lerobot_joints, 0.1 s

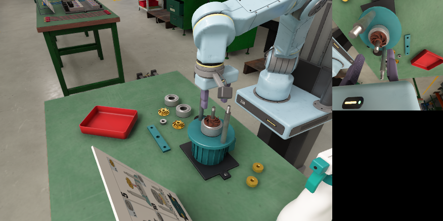R joints -43 40 -40 70 -3 95 66, 603 225 1034, -1 0 -100, 100 1 -1, 52. Torso joints 452. Camera 901 626 1364, -33 -74 -58, -90 43 -2
{"j1.pos": -43.3, "j2.pos": 40.1, "j3.pos": -40.1, "j4.pos": 69.5, "j5.pos": -3.2, "j6.pos": 95.0, "j7.pos": 66.4, "grip.pos": 73, "t1.pos": 451.9}

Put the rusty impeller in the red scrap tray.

{"j1.pos": -43.6, "j2.pos": 40.7, "j3.pos": -39.9, "j4.pos": 71.3, "j5.pos": -1.6, "j6.pos": 92.2, "j7.pos": 67.1, "grip.pos": 73, "t1.pos": 451.8}
